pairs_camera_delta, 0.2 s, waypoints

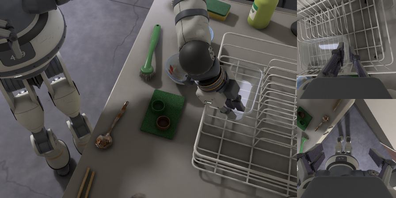R -313 -68 572, 0 53 85, -89 38 -24, 120. L 211 27 766, 51 47 72, -44 86 -25, 14. Camera 805, 0 -53 -85

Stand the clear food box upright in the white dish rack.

R: position x=+0 y=+0 z=+0 | L: position x=-1 y=+18 z=+30 rotation rx=+0.0 ry=+0.0 rz=+0.1 grip=-14
